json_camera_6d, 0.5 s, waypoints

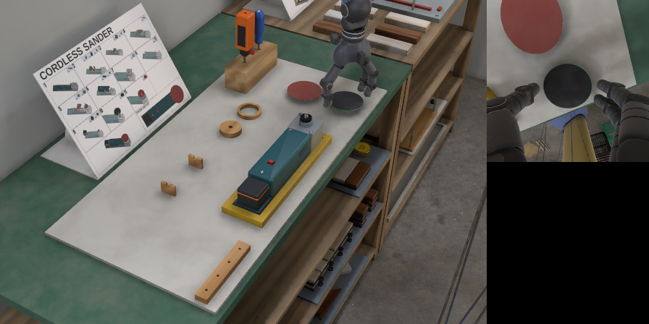R 287 -189 1976, 0 77 63, 87 -32 38, 103, tips 0 -63 177, 15 62 178, -15 61 178. Base. Camera 1158, 0 -77 -63
{"arm": {"position": [0.287, -0.189, 1.976], "rotation": [-0.497, -0.547, 0.673, 0.867, -0.317, 0.383], "gripper": 0.103, "thumb": [0.000, -0.063, 0.177], "index": [0.015, 0.062, 0.178], "middle": [-0.015, 0.061, 0.178]}, "base": [0.000, 0.000, 0.000]}

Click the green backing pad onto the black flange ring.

{"arm": {"position": [0.287, -0.177, 1.986], "rotation": [-0.498, -0.547, 0.673, 0.867, -0.316, 0.384], "gripper": 0.102, "thumb": [0.000, -0.063, 0.176], "index": [0.015, 0.063, 0.178], "middle": [-0.015, 0.062, 0.178]}, "base": [0.000, 0.000, 0.000]}
